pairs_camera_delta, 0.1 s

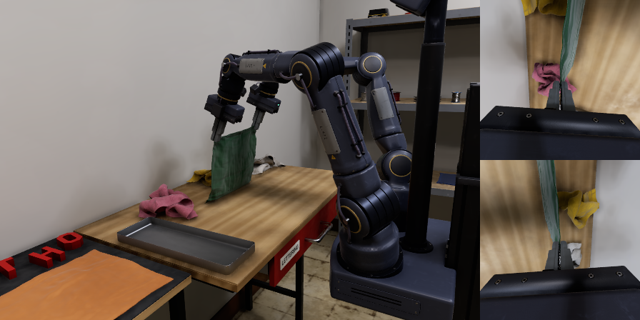R 57 -126 1317, -29 87 41, -81 -45 38, 2. L -75 -71 1108, -30 86 41, 81 45 -38, 2. Base. Camera 1219, -3 -97 -24

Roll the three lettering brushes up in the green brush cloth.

R: position x=+0 y=-10 z=-1 rotation rx=+0.8 ry=-0.3 rz=+1.1 grip=+1 | L: position x=+0 y=-10 z=-3 rotation rx=+0.8 ry=-0.3 rz=+1.1 grip=+1 | base forward=+0 left=+0 turn_left=+0.0
